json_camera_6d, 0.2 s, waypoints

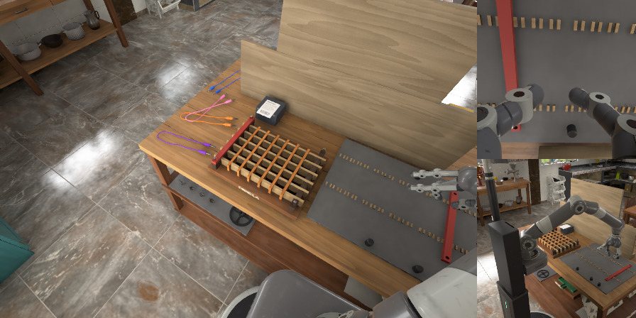R 721 141 801, -3 57 82, -84 -46 29, 28, tips 0 -27 176, 30 122 159, 0 25 178, -30 125 157. Base. Camera 872, 0 -59 -81
{"arm": {"position": [0.721, 0.141, 0.801], "rotation": [-0.544, 0.682, -0.489, -0.838, -0.461, 0.290], "gripper": 0.028, "thumb": [0.000, -0.027, 0.176], "index": [0.030, 0.122, 0.159], "middle": [0.000, 0.025, 0.178], "ring": [-0.030, 0.125, 0.157]}, "base": [0.000, 0.000, 0.000]}

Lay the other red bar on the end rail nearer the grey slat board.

{"arm": {"position": [0.795, 0.188, 0.810], "rotation": [-0.544, 0.678, -0.495, -0.838, -0.459, 0.294], "gripper": 0.028, "thumb": [0.000, -0.027, 0.176], "index": [0.030, 0.125, 0.156], "middle": [0.000, 0.025, 0.177], "ring": [-0.030, 0.124, 0.157]}, "base": [0.001, 0.000, 0.001]}
